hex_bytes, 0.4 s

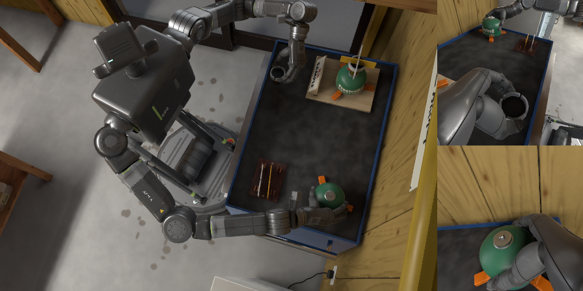R 187 1372 253, 38 64 67, 88 -3 -48, 94, tips 21 -9 123, 22 100 125, 4 100 125, -12 98 121, -27 93 108. L 44 1337 704, -60 75 -25, -39 0 92, 46, tips 14 -15 124, 24 -76 125, 7 -77 125, -10 -42 57, -22 -41 51. Base. Camera 1424, -12 94 31, 99 13 0

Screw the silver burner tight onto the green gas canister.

8008008008008008002DB7F27F87FF80080080080080080080080080080080080098A4B66B691E7FB6B3AB38008008008008008008008008007F57ED7F1800800800800800800
